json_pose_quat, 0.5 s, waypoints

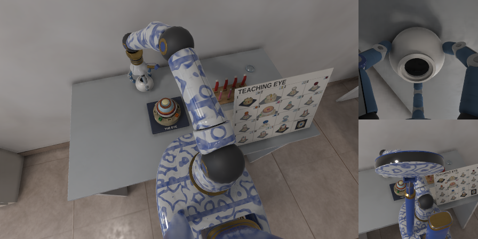R 624 173 31, 0 0 -100, -67 74 0, 89, tips 0 -55 147, 44 25 146, -45 25 146. Base. Head -15 64. Camera 0 135 762, 42 -11 -90, -26 -97 0
{"arm": {"position": [0.624, 0.173, 0.031], "rotation": [0.003, 0.358, -0.934, 0.001], "gripper": 0.089, "thumb": [0.000, -0.055, 0.147], "index": [0.044, 0.025, 0.146], "middle": [-0.045, 0.025, 0.146]}, "base": [0.000, 0.000, 0.000], "head": [-0.262, 1.116]}

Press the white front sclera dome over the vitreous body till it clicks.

{"arm": {"position": [0.621, 0.171, 0.053], "gripper": 0.072, "thumb": [0.000, -0.037, 0.145], "index": [0.022, 0.013, 0.142], "middle": [-0.022, 0.013, 0.142]}, "head": [-0.261, 1.115]}
